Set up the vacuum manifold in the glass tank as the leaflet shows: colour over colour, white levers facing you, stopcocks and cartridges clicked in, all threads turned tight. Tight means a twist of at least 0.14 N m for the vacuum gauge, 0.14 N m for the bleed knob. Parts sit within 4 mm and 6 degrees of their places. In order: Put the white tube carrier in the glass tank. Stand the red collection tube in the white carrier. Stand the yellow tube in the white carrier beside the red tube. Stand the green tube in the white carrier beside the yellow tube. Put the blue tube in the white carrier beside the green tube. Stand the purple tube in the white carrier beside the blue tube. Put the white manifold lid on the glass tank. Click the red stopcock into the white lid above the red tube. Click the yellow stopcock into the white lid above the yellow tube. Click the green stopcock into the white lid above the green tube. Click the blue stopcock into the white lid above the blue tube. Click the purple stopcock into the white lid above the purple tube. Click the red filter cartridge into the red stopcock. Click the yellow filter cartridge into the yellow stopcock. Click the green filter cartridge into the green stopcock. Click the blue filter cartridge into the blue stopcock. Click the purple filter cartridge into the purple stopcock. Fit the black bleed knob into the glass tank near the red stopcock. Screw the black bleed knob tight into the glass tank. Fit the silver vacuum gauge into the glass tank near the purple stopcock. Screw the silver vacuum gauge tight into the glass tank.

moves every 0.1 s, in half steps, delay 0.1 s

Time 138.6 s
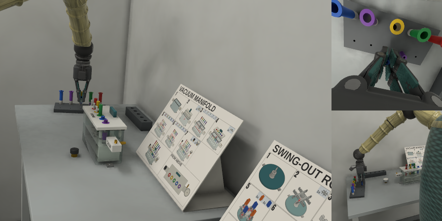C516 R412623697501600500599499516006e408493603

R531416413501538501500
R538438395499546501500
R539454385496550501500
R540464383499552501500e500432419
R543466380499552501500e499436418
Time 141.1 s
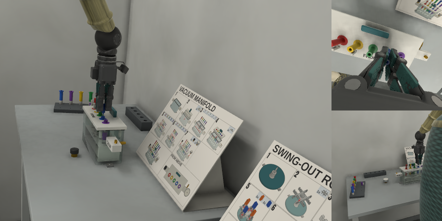C516 R455597577500600500538500407006e407445521

R500502500
R500506497
R500510497
R500512500
R499514501
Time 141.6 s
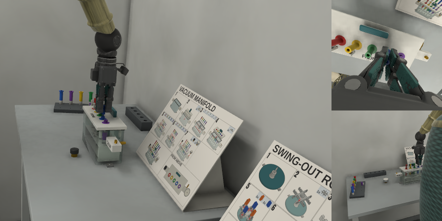C516 R455599577500600500538500407006e407445521

R499514501
R500512500
R500516500
hold
hold
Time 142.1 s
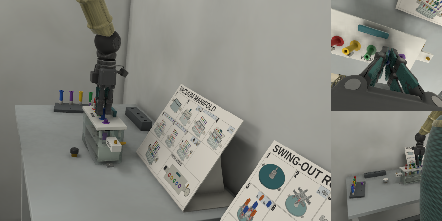C516 R455601577501600500538500407006e408446523

R500506500
R500498500
R500496500
hold
hold
hold
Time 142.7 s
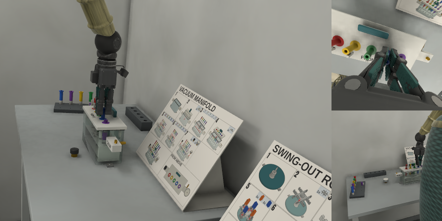C516 R455600577500600500538500407006e408446523

R499500501500500500514
hold
hold
hold
R500500500
